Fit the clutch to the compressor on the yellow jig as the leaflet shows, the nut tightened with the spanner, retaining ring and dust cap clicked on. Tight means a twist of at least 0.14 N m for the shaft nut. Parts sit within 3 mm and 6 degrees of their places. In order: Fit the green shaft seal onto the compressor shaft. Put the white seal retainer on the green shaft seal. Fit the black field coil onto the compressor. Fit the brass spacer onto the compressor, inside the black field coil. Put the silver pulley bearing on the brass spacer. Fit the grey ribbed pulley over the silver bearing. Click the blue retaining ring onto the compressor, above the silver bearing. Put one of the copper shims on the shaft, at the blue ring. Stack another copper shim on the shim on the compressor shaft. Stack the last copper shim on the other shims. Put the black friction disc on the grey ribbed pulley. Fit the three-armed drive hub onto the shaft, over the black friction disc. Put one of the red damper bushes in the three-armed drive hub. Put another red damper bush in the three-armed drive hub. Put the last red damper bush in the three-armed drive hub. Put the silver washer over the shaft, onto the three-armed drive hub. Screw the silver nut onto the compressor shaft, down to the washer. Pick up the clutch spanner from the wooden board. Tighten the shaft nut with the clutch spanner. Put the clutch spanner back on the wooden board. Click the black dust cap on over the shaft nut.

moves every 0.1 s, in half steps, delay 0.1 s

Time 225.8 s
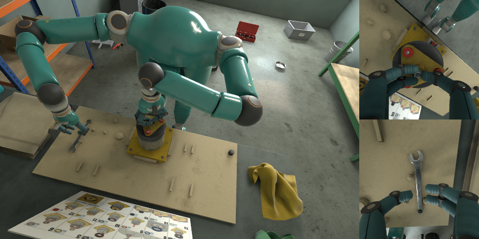C552 R413675355500600500402500522022t500480630i512519631m488519631e375607420 L493645356500600500598500521003t500511629i512493630m488490629e565600340

L496500501500556500500i500503499
L496500501
hold
hold
R500516500501500502500 L496500501t500498499i500502499
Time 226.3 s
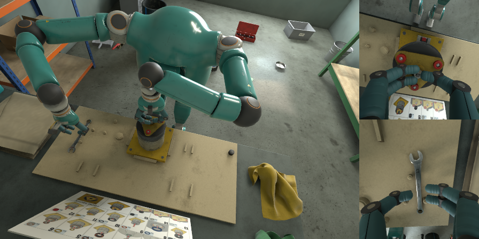C552 R413675355500600500402500522022t500480630i512519631m488519631e375607420 L493645356500600500600500497003t500511629i512492630m488490630e565600340

R502530499 L496498501t500500499i500501500
R502536499501500502500 Lt500502500i500498500m500498500
R502534499 L498496501t500500499i500499500m500499500
R502532499 L502484501500498500500t500501500i500498500m500498500
R500526500 L512472498500492500500t500502500i500497500m500497500
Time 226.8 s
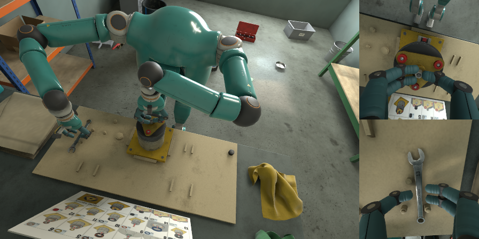C552 R414684355499600500402499522022t500480630i512519631m488519631e376611418 L493643356500600500600500497006t500513629i512491631m488488630e565599340

R500516500 L537478497500480500500t500511501i500487500m500487500
L563492493500466500500m500490500
L585508491502454499500i500490500
L597520489502448499500t500502499e603500517
L600524491500446500500i500498500
